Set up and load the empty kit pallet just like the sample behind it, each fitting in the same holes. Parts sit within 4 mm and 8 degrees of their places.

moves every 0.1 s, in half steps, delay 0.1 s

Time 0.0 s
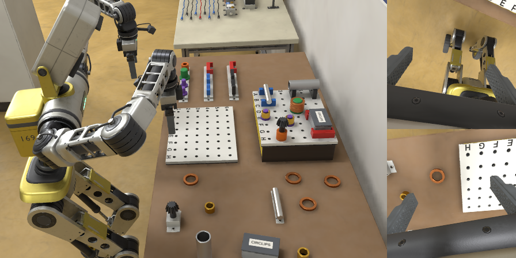C538 R471693507500600500490500599110e450651439 L434685580500600500510500401110e385632633

hold
R500502500 L500502500
Re502494498 Le502492502
Re504488496 Le504484504
Re504484496 Le506478506
Re504482496 Le506474506
Re506480496 Le506472506
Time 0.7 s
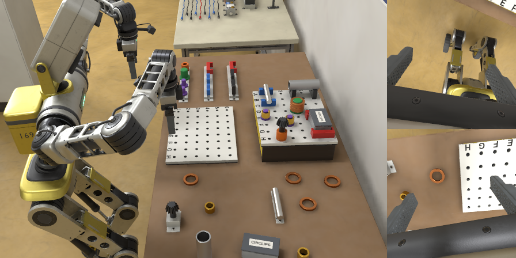C538 R471693507500600500490500599110e451648439 L434685580500600500510500401110e386629634

Re506478496 Le508470506
Re504480496 L500500500e508472504
R500500500e504482498 Le506476502
R500498500e502488498 Le504484502
Re502494500 L500498500
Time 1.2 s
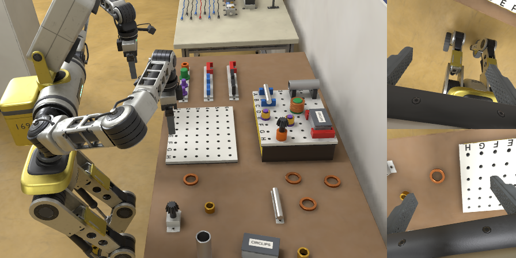C538 R471693507500600500490500599110e452643438 L434685580500600500510500401110e388622635

hold
hold
hold
B504500500
B515500500
B530500500
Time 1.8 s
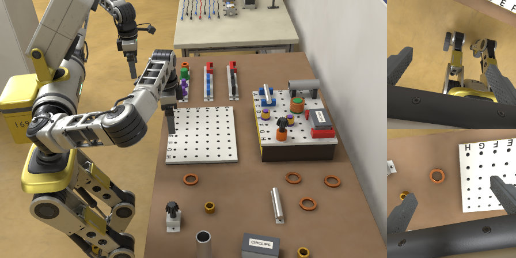C538 R471693507500600500490500599110e452642438 L435685580500600500510500401110e389621635

B544500501
B554500501
B558500501
B556500500
B549500500
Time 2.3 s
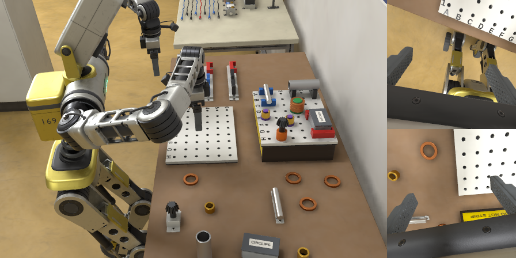C538 R495693510500600500490500599110e476642440 L458685583500600500511500401110e412621637

B538500501
B523500501
hold
hold
R497496482502512500500 L495496518500496500460 B500500500
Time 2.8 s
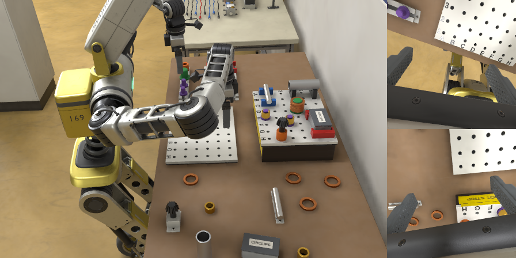C538 R513693512500600500489500599110e494642442 L476685585499600500511500401110e429620639

R502496462504530500500 L500494542500492502460
R508496431508554500500 L502490578500486502460
R507496403512574499500 L498484606500480502479
R506496386514586497500 L493484625500474500500
R510498379512592495500e413528405 L497490632500472502500
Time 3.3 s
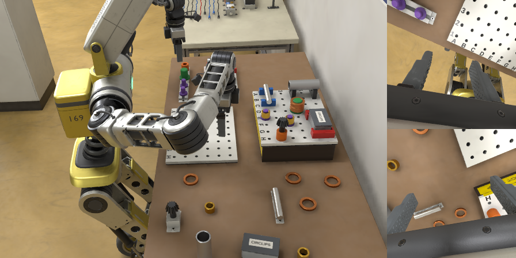C538 R513692498501600506526494596110e486645428 L475683600499600499521499402056e421631648

R511498377510594493500e409532417 L499498634502470502500
R512498381510590491500e412536431 L497504630502468502500e475586523
R509498401506572492500 L498508606502472500500e483564513
R506500426504554492500 L500510578504480500500e492550508
R507500438502546494500 L502512566504482500500e492530504
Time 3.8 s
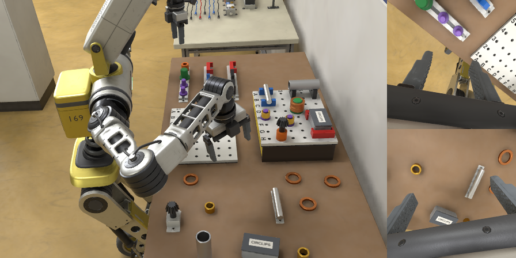C538 R516692469514598511584482551110e463654407 L474682631498600498544499410056e413656657

R507500438502546494500 L500512566502482500500e478496497
R507498415500560492500 L500522582502474502500e457456488
R510500387499578488500 L500540606500464502500e453428478
R511500375499588486500 L500560612500458502500e471448484
R508502379497586486500 L502576606498454502500
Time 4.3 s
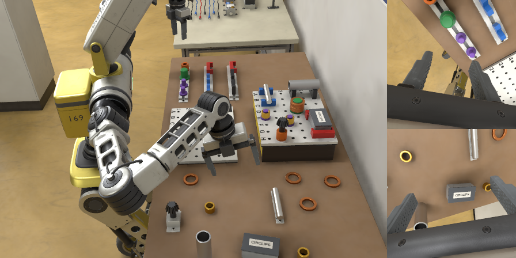C538 R518691445526596500596474495110e451662402 L475688654498600498565499424056e406652655

R505504406495568490500 L505594588494454504500
R505504438496544494500 L506608572492454506500
R504502468498522496500 L507614550488456509500
R501500488498508498500 L508614530484460507500
L507594514486470505500
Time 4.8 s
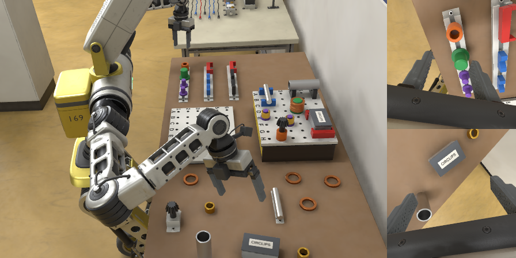C538 R520692423530594484578466447110e444666400 L475713676495599489590500457056e410658657

L504564506490480505500
L502532500
hold
L500500500500500500500
hold
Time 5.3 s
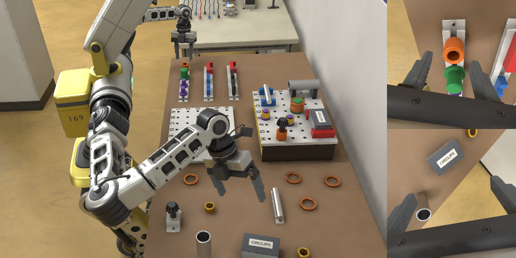C538 R520692423530594483578466447110e445666400 L476728678494598481596500472056e414666658

hold
L502514498
L502530494
L499544490
L499548490
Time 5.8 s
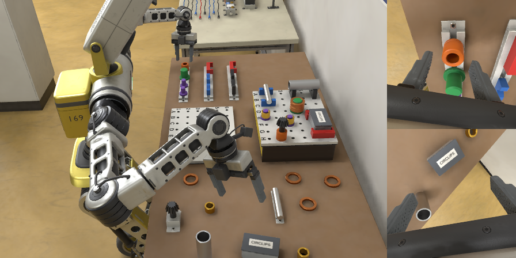C538 R520692423530594483578466447110e445666400 L476731677494598480596500472056e415667658

L500538492
L500524496500500500460
L500510498500500500460
L500504500500500500460
L498500500500500500490
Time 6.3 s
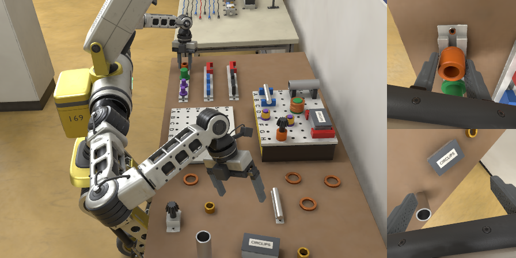C538 R520692423530594483578466447110e445666400 L476740676494598480596500472034e415669658

L498498500500500500490
L498486500500500500490
L500468496
L501444484
L506430468
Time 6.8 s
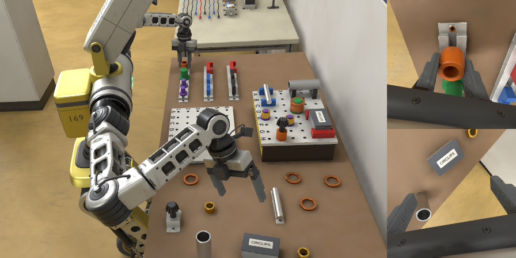C538 R520692423530594483578466447110e445666400 L476737675494598480596500472034e414667658

L511430435
L515440403
L516456385
L516472379
L515482375
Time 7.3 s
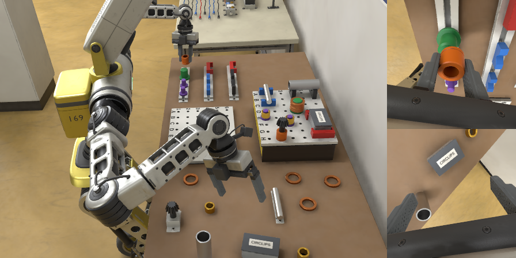C538 R520692423530594483578466447110e445666400 L479721656494598481596500472034e411658657

L515490371
L511496371
L509500371
L509504371
L507506371
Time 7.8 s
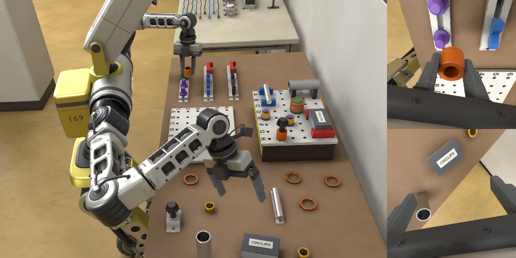C538 R520692423530594483578466447110e445666400 L482718622494598481596500471034e418673658

L505508372e591574473
L503510370e596540469
L501514370e598526463
L497516370e600518455
L495516370e603518442
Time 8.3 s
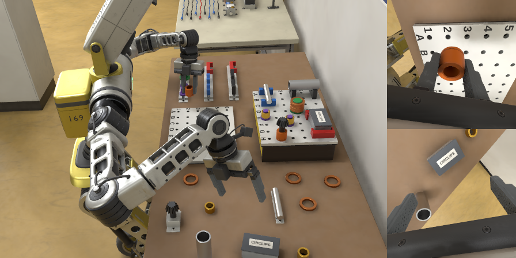C538 R520692423530594483578466447110e445666400 L483720587494598481596500471034e444692650

L495518370498498500500e604512430
L493520370e600516415
L491522368e591520401
L489524368e583508395
L489526370e570506390
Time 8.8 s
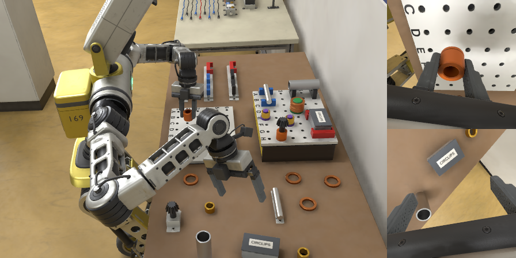C538 R520692423530594483578466447110e445666400 L482725552494598481596500472034e471696629

L489528374e554514387
L488530384
L489526414
L493522448
L497514476
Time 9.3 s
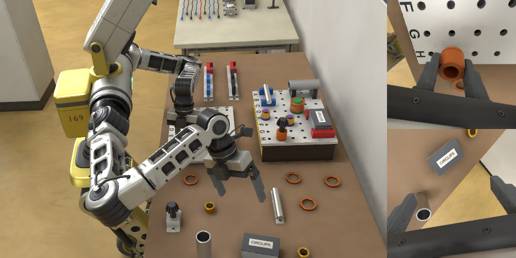C538 R520692423530594483578466447110e445666400 L479732522495598481596500472034e485699601

hold
hold
hold
hold
L502508502
L502514502
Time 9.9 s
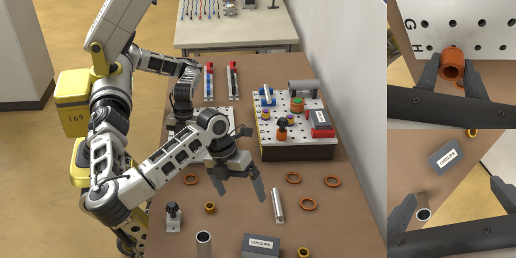C538 R520692423530594483578466447110e445666400 L478734519494598480596500472034e485700599

L502520502
L500520500
L500518500
L500512500
L500506500
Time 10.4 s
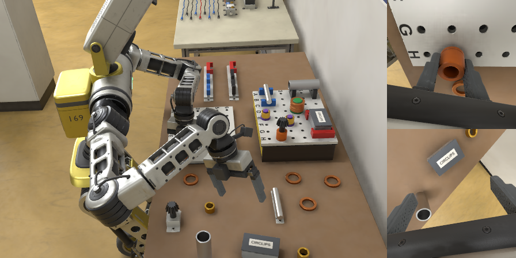C538 R520692423530594483578466447110e445666400 L479739519494598480596500472034e484702600

hold
hold
L500502500500500500512
hold
hold
hold
